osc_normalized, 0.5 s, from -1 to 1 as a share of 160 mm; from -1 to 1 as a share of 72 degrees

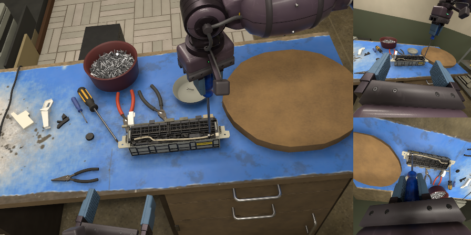R 652 -250 261, 1 0 -100, 41 91 1, 24. L 610 37 235, 55 -84 -1, -84 -55 0, 94. Camera 329 103 801, 47 -37 -80, -73 -67 -11

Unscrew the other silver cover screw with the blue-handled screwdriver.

[0.004, 0.012, 0.001, 0.004, -0.001, -0.809, 1.00, 0.000, 0.000, 0.000, 0.000, 0.000, 0.000, -0.99]
